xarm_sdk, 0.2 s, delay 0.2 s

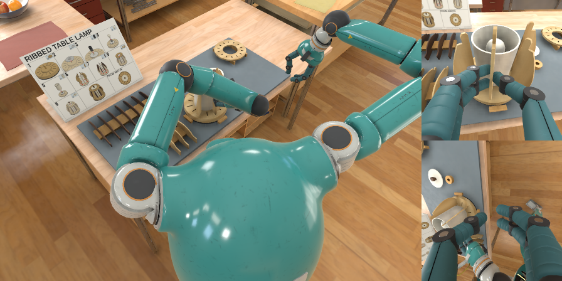R 426 -339 296, 25 20 -95, -82 -49 -31, 13, tips 0 -16 146, 12 15 147, -12 15 147. L 496 -86 176, 80 32 -50, 36 -93 -2, 0, tips 0 8 145, 12 -8 147, -12 -8 146. Base. Camera -249 160 953, 56 -17 -81, -25 -97 2
right.set_servo_cartesian([426.0, -338.6, 295.7, -161.8, 2.3, -58.4])
right.set_gripper_position(89)
right.move_thumb(0.0, -15.5, 145.6)
right.move_index(11.5, 14.7, 147.2)
right.move_middle(-11.5, 14.7, 146.9)
left.set_servo_cartesian([495.6, -86.4, 176.3, -178.3, -59.7, 19.9])
left.set_gripper_position(0)
left.move_thumb(0.0, 8.1, 145.1)
left.move_index(11.5, -7.6, 146.7)
left.move_middle(-11.5, -8.1, 146.3)
base.move(0.0, 0.0, 0.0)

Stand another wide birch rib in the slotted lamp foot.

right.set_servo_cartesian([426.0, -338.4, 295.7, -161.8, 2.3, -58.4])
right.set_gripper_position(85)
left.set_servo_cartesian([495.7, -86.4, 169.2, -177.5, -59.6, 19.1])
left.move_thumb(0.0, -4.2, 139.0)
left.move_index(11.5, 1.8, 142.3)
left.move_middle(-11.5, 0.4, 142.6)
base.move(0.1, -0.2, 0.0)
